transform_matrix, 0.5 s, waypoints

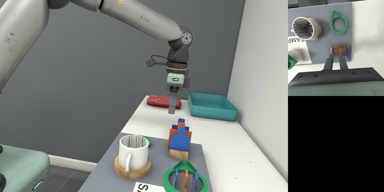R 495 312 1008, 0 0 -100, 0 100 0, 19. Camera 495 -297 1200, -15 96 -25, 98 17 8
matrix: -1.000 -0.001 -0.004 0.495 -0.001 1.000 0.000 0.312 0.004 0.000 -1.000 1.008; gripper: 0.019

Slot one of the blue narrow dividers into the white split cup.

matrix: -1.000 0.000 0.000 0.535 0.000 1.000 0.000 0.294 0.000 0.000 -1.000 0.983
